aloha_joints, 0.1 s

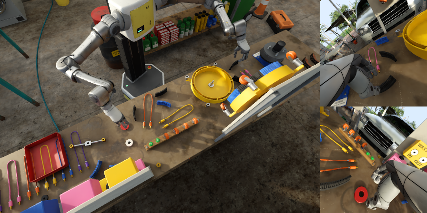R joints -6 78 10 110 68 -63 21, 530 -610 103, -1 0 -100, 100 -6 -1, 62, tips 12 12 134, 26 90 136, 6 90 135, -11 43 71. L joints 64 61 -62 86 62 -56 38, 791 350 97, 0 0 -100, -99 11 0, 31, tips 15 -27 134, 26 -74 136, 6 -74 135, -11 -43 71. Torso joints 683. Base. Camera 949 -706 1024, -30 32 -90, 73 68 0
[1.110, 1.062, -1.090, 1.502, 1.084, -0.971, 0.671, 0.30, 0.015, -0.027, 0.134, 0.026, -0.074, 0.136, 0.006, -0.074, 0.135, -0.011, -0.043, 0.071, -0.104, 1.360, 0.179, 1.915, 1.183, -1.107, 0.368, 0.59, 0.012, 0.012, 0.134, 0.026, 0.090, 0.136, 0.006, 0.090, 0.135, -0.011, 0.043, 0.071, 0.683, 0.000, 0.000, 0.000]

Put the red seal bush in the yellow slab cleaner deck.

[1.110, 1.063, -1.089, 1.503, 1.084, -0.971, 0.671, 0.27, 0.015, -0.028, 0.134, 0.026, -0.072, 0.135, 0.006, -0.072, 0.135, -0.011, -0.043, 0.071, -0.098, 1.321, 0.132, 1.899, 1.127, -1.070, 0.366, 0.60, 0.012, 0.012, 0.134, 0.026, 0.089, 0.135, 0.006, 0.090, 0.135, -0.011, 0.043, 0.071, 0.683, 0.000, 0.000, 0.000]
